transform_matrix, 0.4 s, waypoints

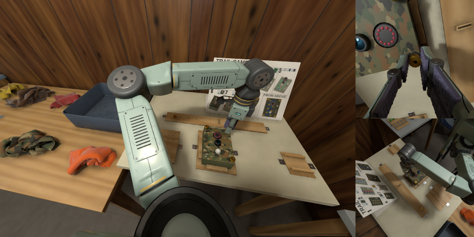R 604 -163 87, 0 0 -100, 95 -30 0, 18. Base. Camera 236 12 490, 69 10 -71, 15 -99 0
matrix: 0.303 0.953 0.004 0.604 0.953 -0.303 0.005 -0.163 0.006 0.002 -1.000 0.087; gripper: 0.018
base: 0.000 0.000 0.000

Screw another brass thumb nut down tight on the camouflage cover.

matrix: 0.751 0.660 0.002 0.604 0.660 -0.751 0.002 -0.163 0.003 0.000 -1.000 0.085; gripper: 0.013
